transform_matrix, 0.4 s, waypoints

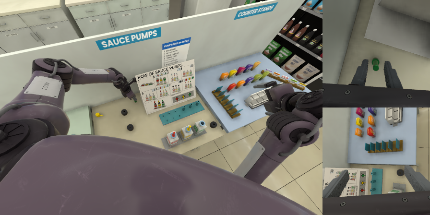R 494 -288 1192, 64 0 -77, -58 -65 -49, 110. L 545 380 841, 20 -15 -97, -61 -79 0, 31. Base. Camera 120 22 1581, 47 15 -87, 31 -95 0
right matrix: 0.501 -0.580 0.643 0.494 -0.757 -0.653 0.000 -0.288 0.420 -0.487 -0.766 1.192; gripper: 0.110
left matrix: 0.768 -0.608 0.199 0.545 -0.589 -0.794 -0.151 0.380 0.249 -0.001 -0.968 0.841; gripper: 0.031
base: 0.000 0.000 0.000

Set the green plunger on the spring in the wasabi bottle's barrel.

right matrix: 0.500 -0.580 0.643 0.494 -0.758 -0.653 0.002 -0.289 0.419 -0.488 -0.766 1.192
left matrix: 0.769 -0.608 0.200 0.545 -0.589 -0.794 -0.150 0.380 0.250 -0.002 -0.968 0.833
